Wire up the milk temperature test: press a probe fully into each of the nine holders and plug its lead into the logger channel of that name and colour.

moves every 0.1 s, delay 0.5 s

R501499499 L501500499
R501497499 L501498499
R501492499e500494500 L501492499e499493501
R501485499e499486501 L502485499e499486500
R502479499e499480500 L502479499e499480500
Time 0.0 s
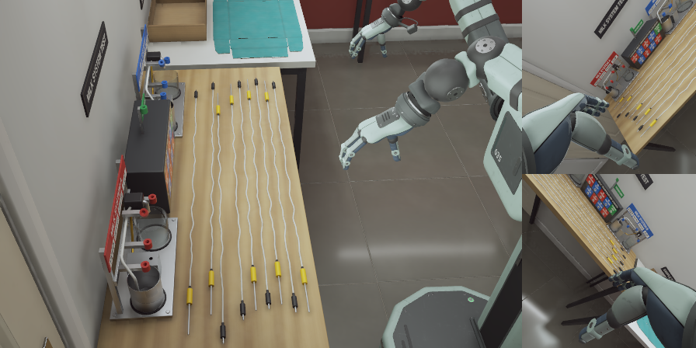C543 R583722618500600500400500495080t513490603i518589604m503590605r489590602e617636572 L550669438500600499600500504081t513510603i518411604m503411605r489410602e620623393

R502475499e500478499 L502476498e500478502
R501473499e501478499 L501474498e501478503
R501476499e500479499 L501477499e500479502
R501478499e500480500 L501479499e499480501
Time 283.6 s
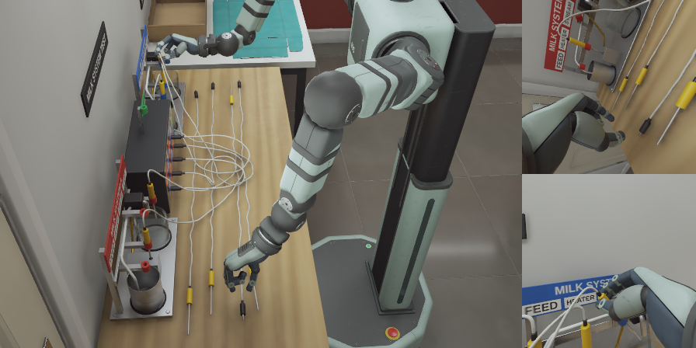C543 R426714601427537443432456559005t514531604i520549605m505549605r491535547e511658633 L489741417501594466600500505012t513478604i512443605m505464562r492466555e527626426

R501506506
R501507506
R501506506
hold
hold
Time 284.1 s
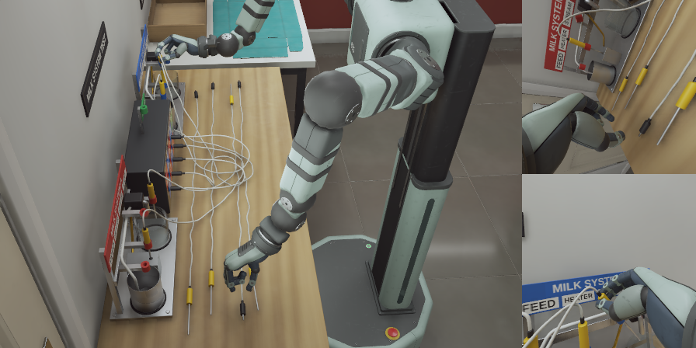C543 R426715601427537443432456559005t514531604i520549605m505549605r491536547e511659633 L488741417501594466600500505012t513478604i512443605m505464562r492466555e527626426

R502504504t502522490i497487495m499488494
R502502503t500499500i500499500m500499500
R502502502i500501500m500501500
R503501503501500499500
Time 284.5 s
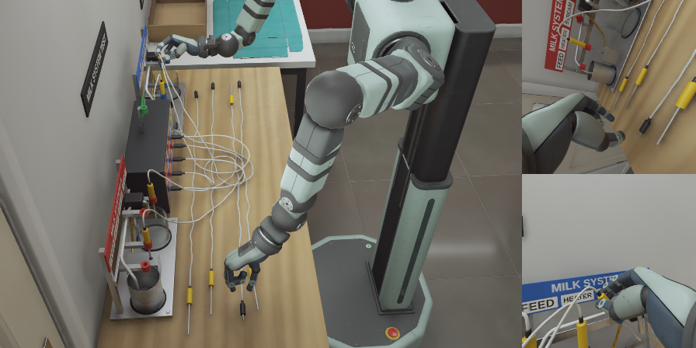C543 R425715602427537443432456559005t514531604i520549605m505549605r491536547e511659633 L489741417501594466600501505012t513478604i512443605m505464562r492466555e527626426

R511494507503498497500t499500499i500501499m500500499
R519486512506496495500m500500499
R526482514509492494500t500496499i500504499m500504499
R527484513509488494500t499494501i500505500m500505500r500499504
R522490508507485496500r500498506
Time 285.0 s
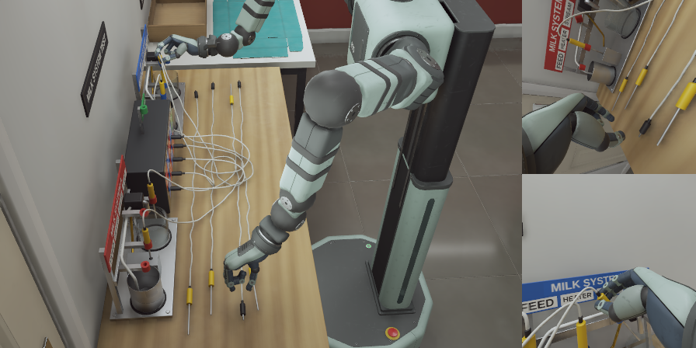C543 R426715602427538443432457559009t515528604i520550606m506550606r491536547e511659633 L488741417501594466600500505012t513478604i512443605m505464562r492466555e527626426

R516496504505483497500r501499507
R513499503504482498500
R513499502503481498500r500500503
R513499502503481498500
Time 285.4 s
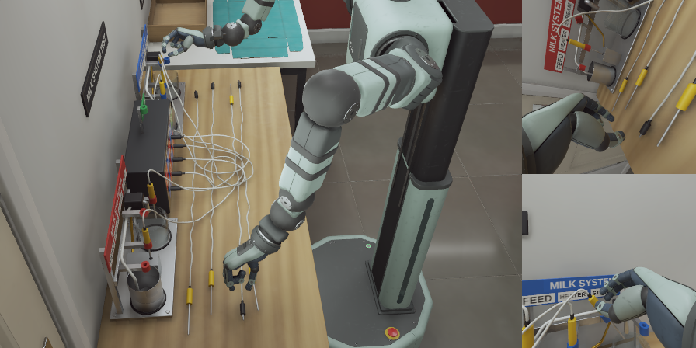C543 R432712606434547442425457550011t514528603i520552605m506552605r491536547e517649640 L488741417501594465600500505012t513478604i512443605m505464562r492466555e527626426

R513498502504482498500e501501501
R514498501504482498500r500500501
R514499501504482498500
R513499501504482498500
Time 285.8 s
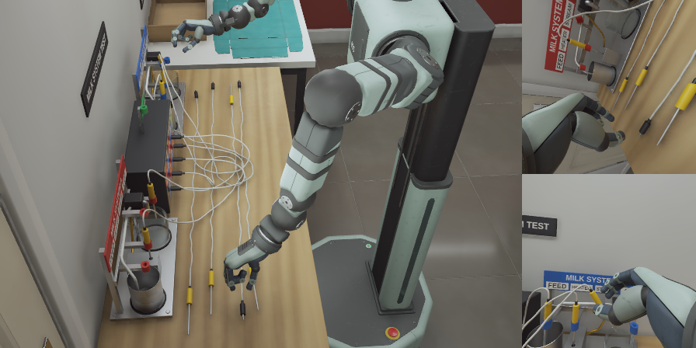C543 R440709608451555432414457527020t513523604i520556605m506556605r492534553e523643644 L488741417501594466600500505012t513478604i512443605m505464562r492466555e527626426

R512499501503482498500
R513499500503482498500
R513499500504482498500
R513498500504482498500
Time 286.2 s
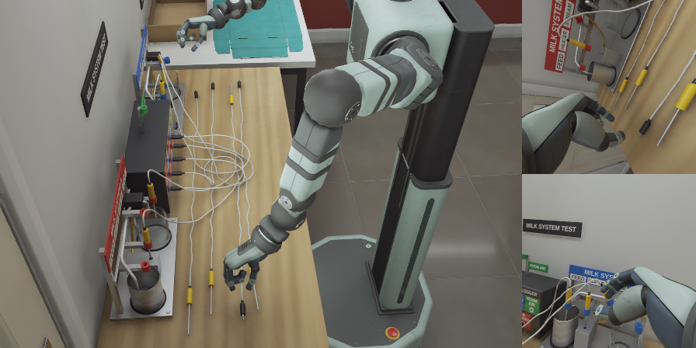C543 R446709609473560425409459500020t513523604i520556605m506556605r491534555e524643645 L488741417501594465600500505012t513478604i512443605m505464562r492466555e527626426

R514500500504482498500
R516504499508487498500
R518509499511493498500
R516511498513500499500
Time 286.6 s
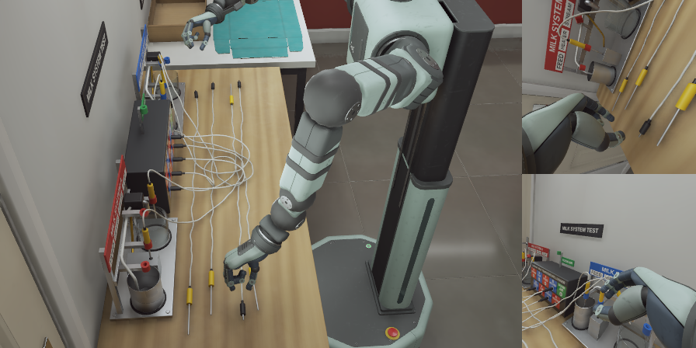C543 R452709610495564424411462474020t513523604i520556605m506556605r491534556e522646644 L488741417501594466600500505012t513478604i512443605m505464562r492466555e527626426

R514515498514507500500
R513516499515511500500
R513517500515512500500
R512517501515511500500
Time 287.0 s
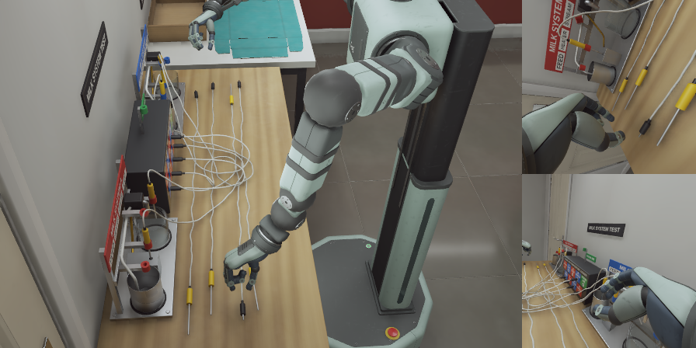C543 R458711610515570430420468450020t513523604i520556605m506556605r491534556e520649642 L488741417501594465600500505012t513478604i512443605m505464562r492466555e527626426

R512517500515511500500
R512517499515511501500
R512517499515511501500
R512517499514511500500
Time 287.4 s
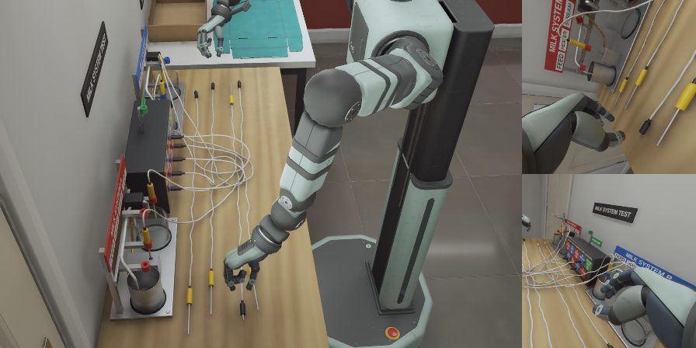C543 R464717610512583445416479451020t513523604i520556605m506556605r491534556e516634637 L488741417501594465600500505012t513478604i512443605m505464562r492466555e527626426

R511517499514512500500
R510519499515512500500
R510519499515511499500
R508518498512510499500
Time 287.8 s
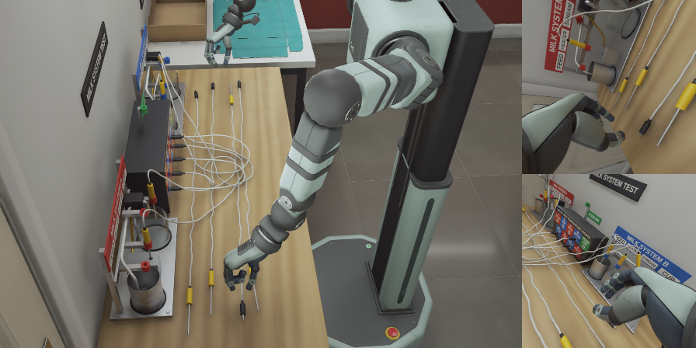C543 R469725611504593464408489462020t513523604i520556605m506556605r491534556e513625629 L488741417501594465600500505012t513478604i512443605m505464562r492466555e527626426

R506516498510509499500
R503512499507506499500
R502507500505504499500
R502504501
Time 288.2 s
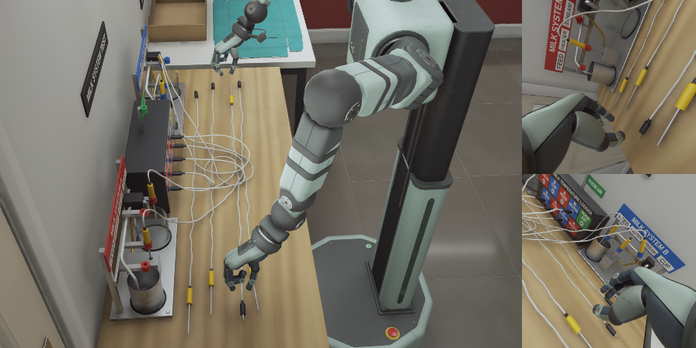C543 R474734611499599485403496477020t513523604i520556605m506556605r491534556e509622621 L488741417501594465600500505012t513478604i512443605m505464562r492466555e527626426

R501501500501501500500
hold
hold
hold
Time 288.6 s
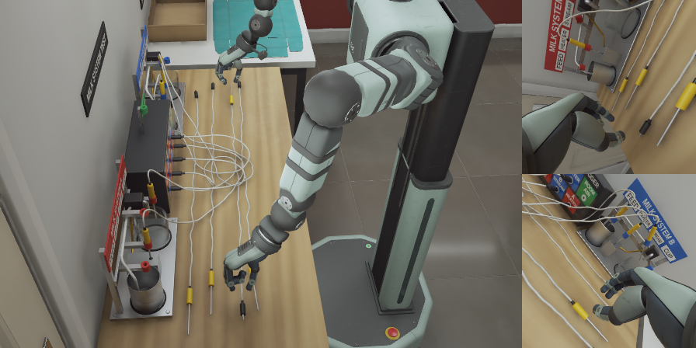C543 R476741611501600500401501489020t513523604i520556605m506556605r491534556e503624614 L488741417501594466600500505012t513478604i512443605m505464562r492466555e527626426

R501513500 L501513500
R502527500 L502526500500499500500
R501534500 L502534500
R500534500 L501534500500499501500
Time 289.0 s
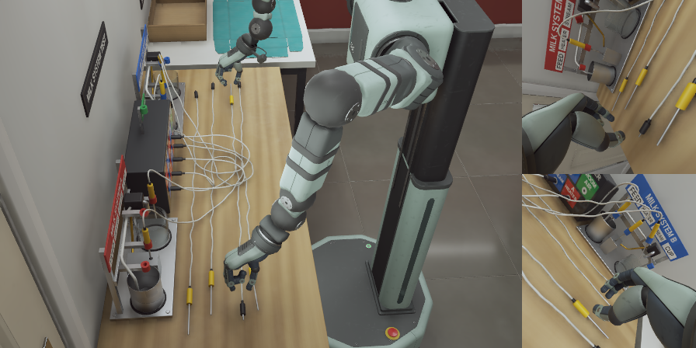C543 R476742611501600503400501491020t513523604i520556605m506556605r491534556e502625612 L488741417501594466600500505012t513478604i512443605m505464562r492466555e527626426

R501526500 L502526500
R502516500 L502516500
R502506500 L502507500
hold
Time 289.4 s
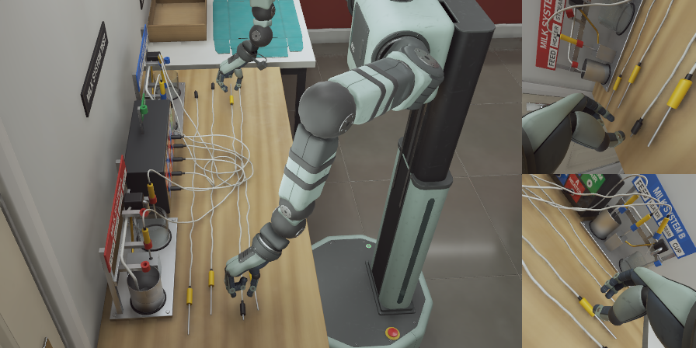C543 R477749611501600503400502491020t513523604i520556605m506556605r491534556e501631613 L489748417502594466600500506012t513478604i512443605m505464562r492466555e525632425

hold
R501500500
hold
hold
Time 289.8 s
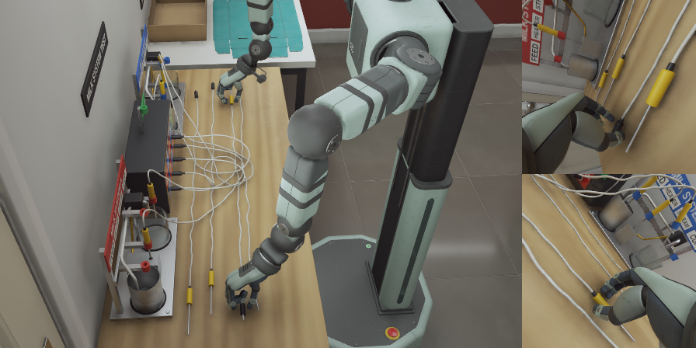C543 R477759611501600503400502491020t513523604i520556605m506556605r491534556e498642613 L489758417501594465600501506012t513478604i512443605m505464562r492466555e522643426

Rt499500500
L500500500
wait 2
R501499500500501500500 Lt500499500
hold
R500500500
R500501501
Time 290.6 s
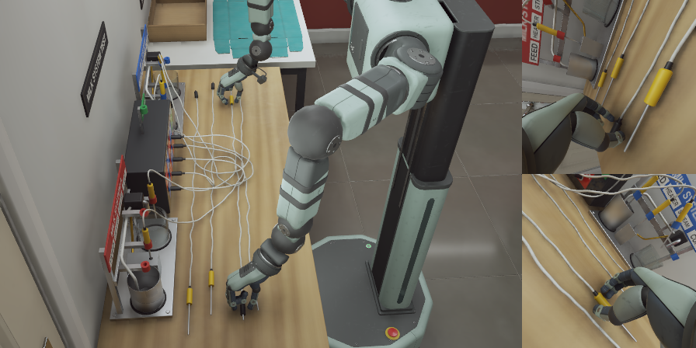C543 R477759611501600503400501491020t513523604i520556605m506556605r491534556e498642613 L489758417501594465600501506012t512478604i512443605m505464562r492466555e521643426

Lt501498500
hold
Ri500501501
Rt501500500 L501500500
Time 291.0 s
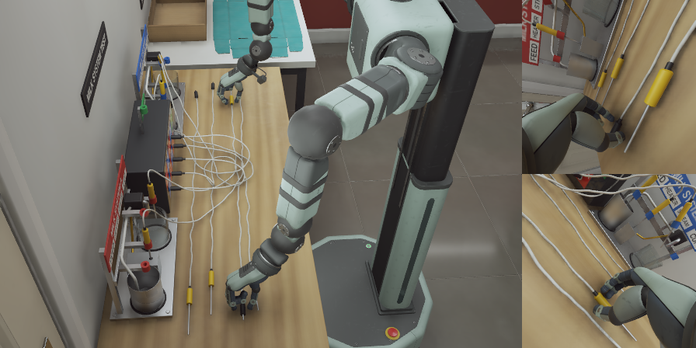C543 R477759611501600503400501492020t512523604i520556605m506556605r491534556e498642613 L489758417501594465600501506012t512478604i512443605m505464562r492466555e521643426

hold
R501501501t500503500i500498500m500497500 Lt500496500i500503500
Rt500505500i500495500m500495500 Lt500495500i500505500
Ri500495500 Lt500495500
Rt500504500i500494500m500495500 Lt501495500i501505500
Rt500504500i500494500m500495500 Lt501495500i501505500
Rt500502500i500493499m500495500 Lt501494500i501505500
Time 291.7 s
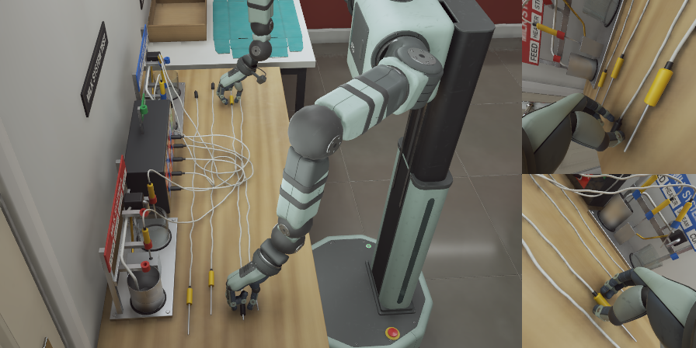C543 R476759611501600503400501492020t513522604i520555605m506556605r491534556e498642613 L489758417501594465600501506011t512477605i512443605m505464562r492466555e521643426

Rt500501500i499496500m500499500 Lt501494500i500505500
Rt500508497i499496498m499497498r500500499 Lt501494498i500505498
Rt501516494i498494497m499494496r500500497 Lt502488495i502511495m500500498r500500498
R502502501t502521492i498491496m499492496 Lt503481492i503517492m500500497
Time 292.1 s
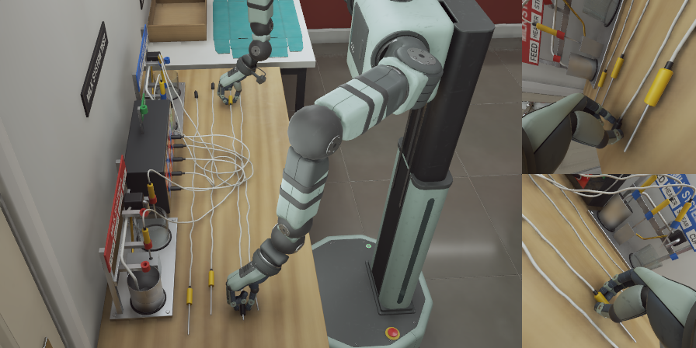C543 R476759611501600503400501492011t513527605i520551606m506550605r491534556e498642613 L489758417501594465600501506004t512473605i513449605m505464562r492466555e521643426

Rt502519493i498490496 Lt503480492i503518492r500500497
Rm500491496r500500498 Lt503482493i503515494m500500497
Rr500500498 Lt502488496i501510496m500500497r500500498
Rr500500498 Lt504487496i498511496r500500498
